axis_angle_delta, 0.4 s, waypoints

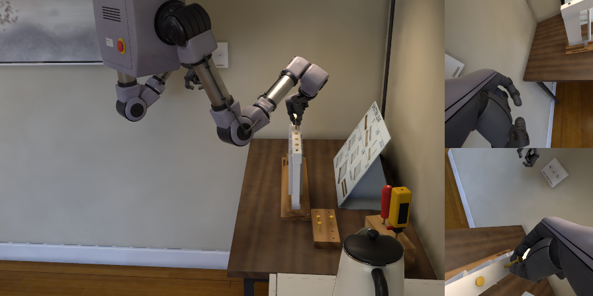R 493 -187 263, 20 7 -98, 12 99 9, 0, tips 15 38 125, 21 53 126, 5 44 68, -12 41 60, -27 39 54. L 370 286 306, -12 5 -99, -99 0 12, 9, tips 15 -29 108, 22 -63 109, 5 -43 74, -11 -40 66, -27 -37 60. Base. Camera -700 -1418 853, 53 76 -37, 81 -59 -3

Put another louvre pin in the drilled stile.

right position: 0.0 -0.1 -0.5; thumb: 0.2 0.5 -0.2; index: 0.0 -0.6 -0.2; middle: 0.0 0.0 -0.1; ring: 0.0 0.0 0.0; little: 0.0 0.0 -0.1
left position: 0.0 0.0 0.0; gripper: 0.9; thumb: 0.0 0.0 0.0; index: 0.0 0.0 0.0; middle: 0.0 0.0 -0.1; ring: 0.0 0.0 -0.1; little: 0.0 0.0 -0.1
base: 0.0 0.0 0.0
